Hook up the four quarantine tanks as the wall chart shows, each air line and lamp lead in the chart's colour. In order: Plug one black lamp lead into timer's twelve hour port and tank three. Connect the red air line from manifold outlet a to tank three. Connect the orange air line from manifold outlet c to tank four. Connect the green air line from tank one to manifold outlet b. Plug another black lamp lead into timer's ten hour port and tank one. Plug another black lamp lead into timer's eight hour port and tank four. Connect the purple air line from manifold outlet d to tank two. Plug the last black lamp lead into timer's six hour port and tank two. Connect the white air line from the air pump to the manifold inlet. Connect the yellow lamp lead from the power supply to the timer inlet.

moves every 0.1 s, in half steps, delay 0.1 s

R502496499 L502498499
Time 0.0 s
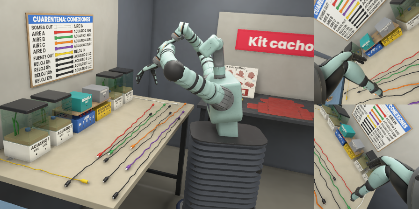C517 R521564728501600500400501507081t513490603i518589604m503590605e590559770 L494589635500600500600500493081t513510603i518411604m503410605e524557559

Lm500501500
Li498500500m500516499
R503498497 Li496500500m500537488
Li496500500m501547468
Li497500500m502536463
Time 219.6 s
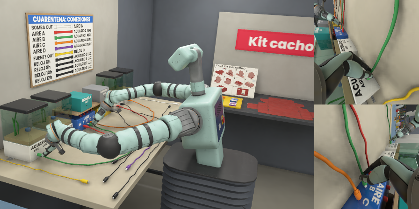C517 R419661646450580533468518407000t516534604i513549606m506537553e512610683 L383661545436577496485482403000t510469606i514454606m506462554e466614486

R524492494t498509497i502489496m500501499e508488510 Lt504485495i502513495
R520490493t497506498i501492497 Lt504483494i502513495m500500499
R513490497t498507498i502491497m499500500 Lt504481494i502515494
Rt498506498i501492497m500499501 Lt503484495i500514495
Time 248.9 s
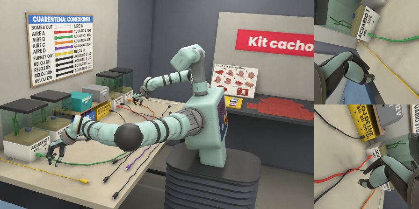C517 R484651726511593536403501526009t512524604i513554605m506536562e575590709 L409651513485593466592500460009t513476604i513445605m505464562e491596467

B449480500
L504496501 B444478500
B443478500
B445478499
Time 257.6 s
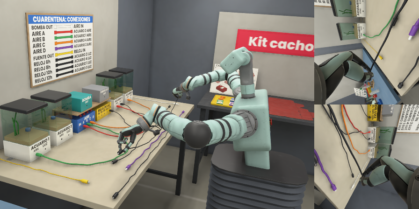C517 R545632720523571567406500533000t513531604i514546605m506537556e622585710 L473632514476570433594501467000t513469604i513452605m506463557e536592470

L490506497 B543511500
B550513500
B555514500
B557515500
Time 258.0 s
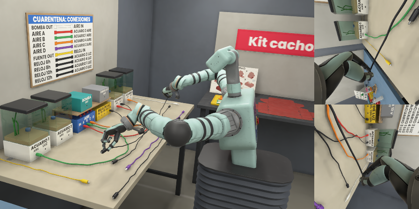C517 R523633722524571566406500533000t513531604i514546605m506537556e600585712 L451633516477571433594500467000t513469604i513452605m506463557e514592472

B556515500
B553514500
B547512500
B538509500
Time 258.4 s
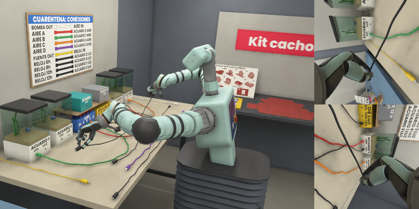C517 R498633724524571567406500533000t513531604i514546605m506537556e576585714 L426633518477571433594500467000t513469604i513452605m506463557e491592474

B527507501
B515504500
hold
hold
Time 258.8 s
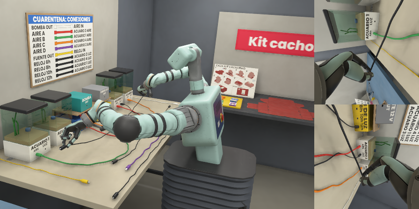C517 R488633725524571567406500533000t513531604i514546605m506537556e569585715 L416633519477571433594500467000t513469604i513452605m506463557e483591474

hold
hold
hold
hold
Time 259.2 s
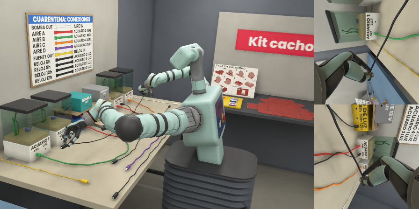C517 R489633725523571567406500533000t513531604i514546605m506537556e568585715 L416632519476571433594500467000t513469604i513452605m506463557e482592475

hold
hold
hold
hold
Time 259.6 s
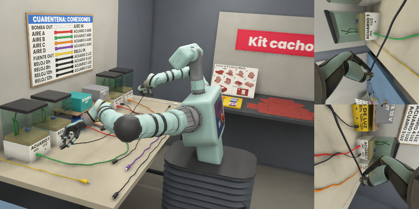C517 R489632725523571567406500533000t513531604i514546605m506537556e569585715 L416632519476571433594500467000t513469604i513452605m506463557e483592475

hold
hold
Re497516503
Re497530505
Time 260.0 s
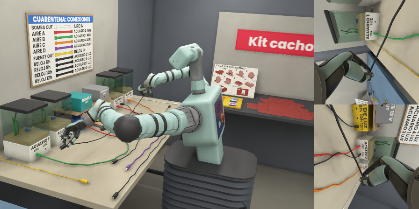C517 R488633725523571567406500533000t513531604i514546605m506537556e569586715 L416633519476571433594500467000t513469604i513452605m506463557e483592475

Re498536508
Re496536507
hold
hold
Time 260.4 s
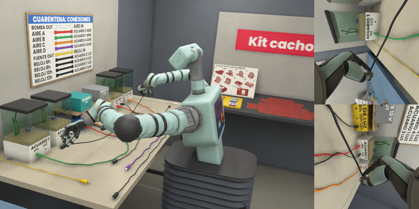C517 R488633725524571566406500533000t513531604i514546605m506537556e569592716 L416633519476571433594500467000t513469604i513452605m506463557e483592475

hold
Re497548505 Le495502503
hold
Rt501505499i501495498m500500501
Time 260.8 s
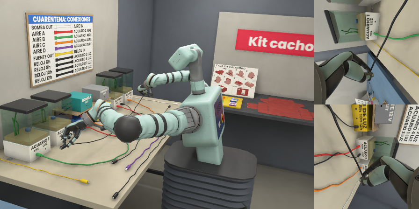C517 R488633725523571566406500533000t513531604i514546605m506537556e569598717 L416633519476571433594500467000t513469604i513452605m506463557e483592475

Ri501496499
Rt500504499 L502498499
R501498498 L502500501
R493504496t500504499 L497504505
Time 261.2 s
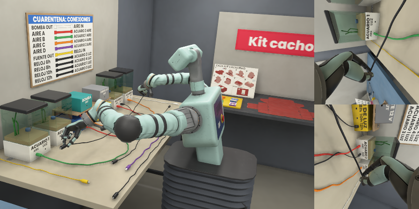C517 R488633725523571567406500533000t513531604i514546606m506537556e569598717 L416633519476571433594500467000t513469604i513452605m506463557e482592475

R483512493 L490512514
R467524485 L480524528
R454534477500498500500 L473532540500502500500
R446536469500492500500 L473536549500510500500i500504499
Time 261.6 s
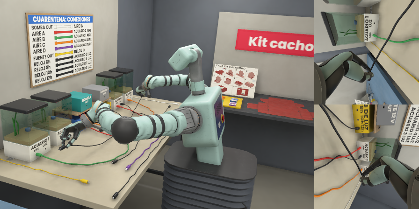C517 R483637723524571566406500533000t513531604i514546606m506537556e561605717 L413637524477571433594500467000t513469604i513452605m506463557e476598480

R446532463499482502500t500505498i500494498 L476532550502520501500t501496499i501505499
R461520467499472502500t501506498 L486520538502530501500t501495499m500500499
R478510475499466502500t500507498i501493497m500500499 L495510526502536501500t500494498i501506498m500500498
R485506479499464502500t501508498i502492497m500501498 L501506521502536501500t500493498i501507498
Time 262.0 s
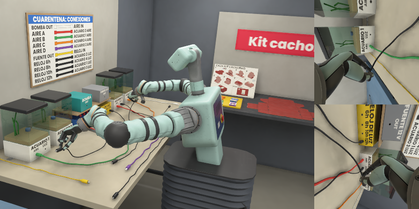C517 R471644716513571569402500518000t513531604i514546606m506537556e556610716 L407644534466571438587499451000t513469604i514453605m506463556e474602482

R487506480499462502500t501509497i502491497m500500498 L499506520502536501500t500492497i501508497m500500498
R484508481498462499500t501510497i502490497m500500498 L495508519502536501500m500500498
R482508483498464499500m500501498 L495508519502536501500
R482506483498464501500i501490496 L496508522502536499500
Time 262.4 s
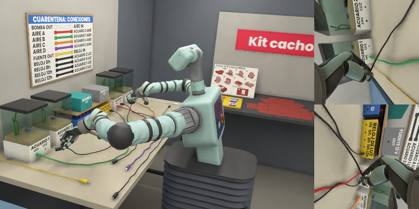C517 R467646712493572569400501490000t513532604i515546606m506537554e560610716 L406646539451571450571500430000t513468604i514454605m506463554e477601478

R484504483498464501500 L496504522502536499500
R486506484498464499500 L495504519502536499500
R484506483498464499500 L495506519501536498500
R482504483498464499500e502492499 L495504519500536500500e502492501
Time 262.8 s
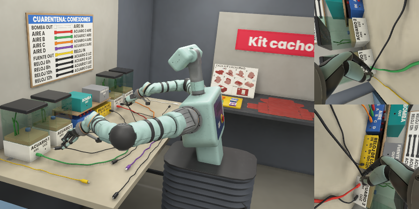C517 R462648708475572564407501463000t513532604i514546606m506538553e562609717 L404648544440573466549500413000t513468604i514454605m506463553e479601477

R482504483498464499500e499492498 L494502521502536501500
R482502481498464501500e496494499 L497502520502536499500
R482504481498464499500 L495506519501536498500
R481502485500464500500 L490504520501536498500
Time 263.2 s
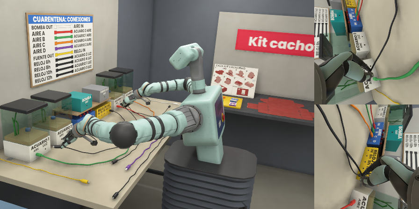C517 R457650704459573554420500439000t513532604i514546605m506538553e562607716 L403650549434573484524500403000t513468604i514454605m506463553e479599477

R481502487500464500500 L490506520501536498500
R480506489498464499500t500507498i500493498 L490508516501536498500t501493498i501506498
R481508493498464499500t500506498i500494498m500499501 L489508511500534500500t501494498i501505498
R482510497500468500500t501507498i501492497 L489510510500532500500t501495499i501504499
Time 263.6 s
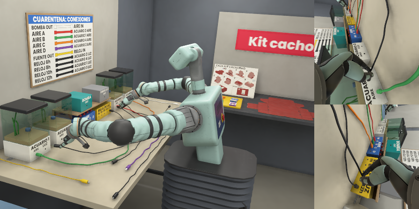C517 R452651701446574540440500420000t512531604i514546606m506538553e558606716 L399652554433574502497500400000t513468604i514454605m506463553e476599480

R484512498500472500500t501508498 L489512510500528500500t500494498i501506498m500500501
R486514498500474500500t501510497i501491497 L490512508502524501500t500493498i501507498
R485514500499478502500i501490496m500500499 L490512506502522501500t500492497i501508497m499500500
R485516502500486500500i502489496 L488514505500516500500
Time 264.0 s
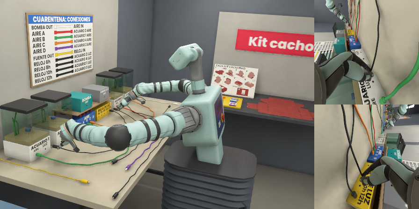C517 R447655700439574528458500409000t512532605i514546606m506537554e554613714 L397655556435574516477500403000t513468604i514453605m506463554e474607483

R485518502500492500500 L488516507500510500500t501493498
R489514503t501507498i501493498 L491512504i501506498
R493506502502498501500t501505499i501495499m500500501 L495506503t500496499i500503499
R500500500i501495498m500500502 Lt500497499m500500502
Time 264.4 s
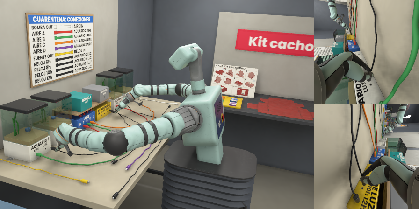C517 R444659701438575524463499407000t512531605i514546606m506537553e550617713 L394659558436574520470501404000t513468604i514453605m505463553e472612486

Ri501494498m500500503
Rt501506498 L502496499m500500502
Lm500500502
hold
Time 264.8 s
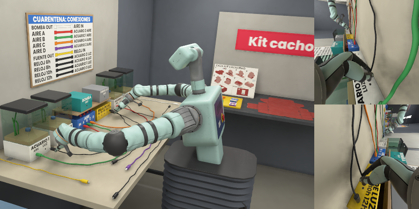C517 R444659701438574524464500407000t512531605i514546606m506537556e550617713 L394659558436574520471501404000t513469604i514453605m505463555e472612486

hold
hold
R500498500 L502496501
R496500501 L498500501
R491504504 L491504504
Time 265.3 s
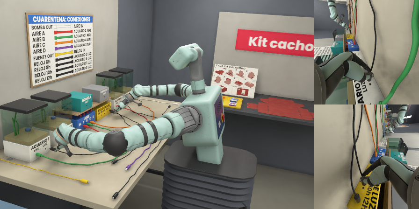C517 R443660701438574524464500407000t512531605i514546606m506537556e550617712 L393659558436574520471501404000t513469604i514453605m505463557e471612487

R488504507 L484504504
R486504507 L484502506
R489500503 L488500505
R493496502 L493496502
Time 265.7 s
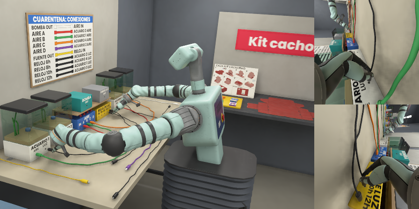C517 R440661703438574524464500407000t512531605i514546606m506537556e546619711 L389661559436574520470501404000t513469604i514453605m505463557e469614490

R495496503 L496496501
R496496501 L496496501
R496496499500502500500 L496496499499502502500e493498511
R494496500498504499500t500507498i501493498 L496498499499504502500
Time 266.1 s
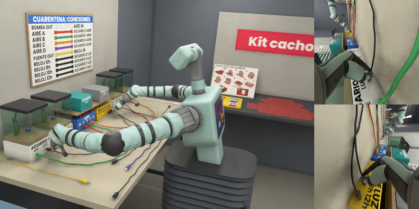C517 R439661703438574525463500407000t513531605i514546606m506537556e545619710 L388661559436574521470500405000t513469604i514453605m505463557e468614492

R493498502500504500500t500508498i501492498 L496498501
R493498502t500509497i501491497m500500499 L493498502t500495499i501504499
Rt500510497i501490496m500500498 Li501505498m500500499
R496498501500500500500t500512497i502489496 Lt500494498i501506498
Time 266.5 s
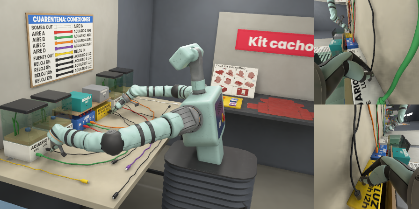C517 R438661703439575526462500408000t513531605i514545606m506537555e544619710 L387660559436574521469500405000t514468604i514453605m505463557e468614493

Rt500512496i502488496m500500498 Lt500493498i501507498m500500498
Lt500492497i501508497m500500498
Rt500512496 Lm500500498
R497496503t500514495i502487495 Lt499490497i501510497m500500498
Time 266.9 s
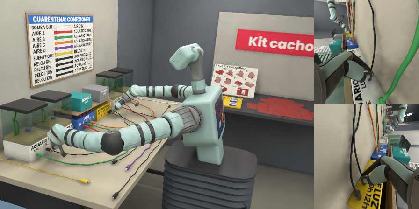C517 R438661703439575525462500408000t514531605i514545606m506537553e544619710 L387661559436574521469500405000t514468604i514453605m505463554e468614493

R497496505i502487495 Li502510497
L498500499t500490497
R497498503m500501499 Lt500489496i502510496
R495498503 L496500501
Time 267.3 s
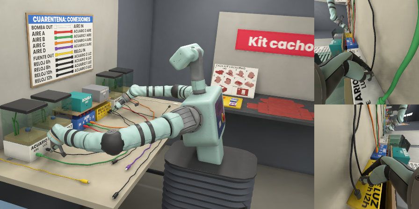C517 R438661703439575525462500408000t513531605i514545606m506538553e544619710 L387661559436574521469500405000t514468604i515454605m505463553e468615493

R493498504 L493500502
R490500506 L491500502
R486500507 L489500503
R484500506 L488498505
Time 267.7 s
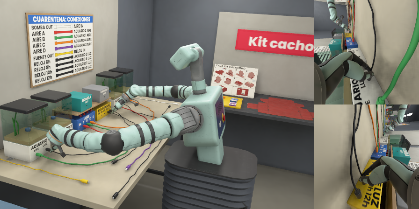C517 R437661704439575525462500408000t514531605i514545606m506538552e543620709 L387661560436574521469500405000t515468604i515453605m505463553e467615494

R486502507 L486498505
R488500507 L486500505
R486500507 L484500506
R483502508 L482500506
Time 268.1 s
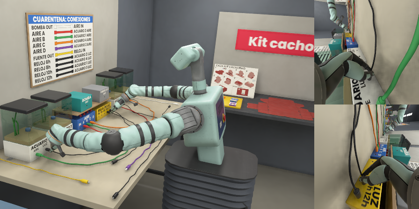C517 R437660704439575525462500407000t514531605i514545606m506538552e541620708 L386661560436574521468500405000t517467604i515453605m505463553e467616496

R481502509 L480500505
hold
L486502507500500500500
hold
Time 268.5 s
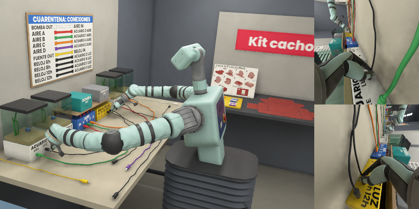C517 R436660704439575525462500407000t515531605i514545606m506538552e540620708 L385661560436574522468500405000t516468604i515453605m505463553e466616497

hold
hold
R487502509t499513496i502489496m500499501 L493504502t497491497i500509497
R495502505t499505498i501497498m500499504 L499504502t497498499i500503499m500501504
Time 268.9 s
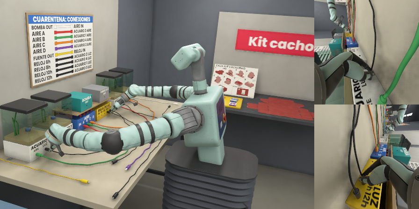C517 R436660704439575525462500407000t515531605i514545606m506538553e541620708 L385661560436574522468500405000t516468604i515453605m505463553e466616496

R501502504t498497499i499506499m500500506 L504504499t497505500i499495500m500502506
R506500502t498494499i499509499m500499508e509492506 L509500498t498507500i499492500m500501508
R510490501t498493500i498510500m500499506 L511490497t498507500i498492500
R513476497500502500500t499495500i499509500 L514476495500498500500m500499503
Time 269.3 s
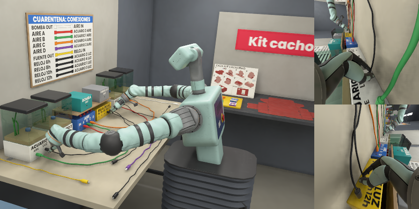C517 R437661704439575525462500408006t513526604i513552605m506537561e543618710 L386661560436574521468500405006t513474604i513447605m505464561e467615493

R519462499499510498500t500498500i500503500 L517464490501492498500t499502500i499499500
R522456502497520497500 L518460488499484496500m500500501
R521460506495528495500i500498501 L514460487498474493500
R520466511496532493500 L510466484498468491500
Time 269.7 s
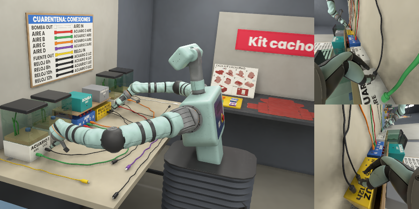C517 R441653705445577532449500414009t513524604i513555605m506536562e548611713 L389654557436576512481500402009t512476604i513446605m505464562e470607488

R520472518496534493500i500499500 L508472479498468491500e507450489
R521476520494536492500 L508474477500468492500
R523478523493536494500 L509476473500466492500
R522482525493536494500 L506478469501466490500
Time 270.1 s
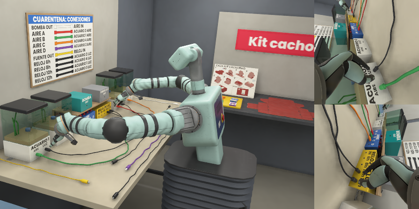C517 R446648710459581542428500431009t513524604i513554605m506536562e552602714 L391649551440580496506500400009t512476604i513446605m505464562e472596485

R522486527493536494500 L504482468503466490500
R521490528493536494500 L504488468503466490500
R521492530493536496500 L503490466503466490500
R521492530493536496500 L503490466502466492500
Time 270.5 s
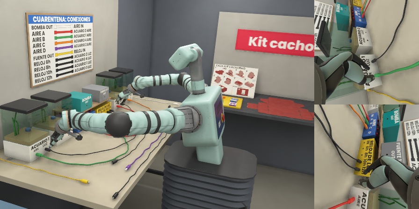C517 R451646717475585547412500453009t513524604i513554605m506536562e554599715 L391646544449584483531500405009t512476604i513446605m505464562e475591483

R523496531493536496500 L503494466502466492500
R523498531492536498500 L501496465504466493500
R521500530492536498500 L501498465504466493500
R520500532492536498500 L503500466505466491500
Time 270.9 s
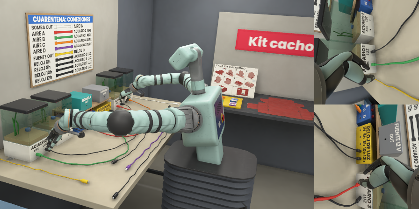C517 R456646724490588547402500479009t513524604i513554605m506536562e555598715 L392646536460588474555500416009t512476604i513446605m505464562e476590481

R520502532492536500500 L503504466504468493500
R521504530492534500500 L503506466504468493500e497494503
R519506528492532500500 L502506469506470493500
R518508526494530500500 L501504473505474495500
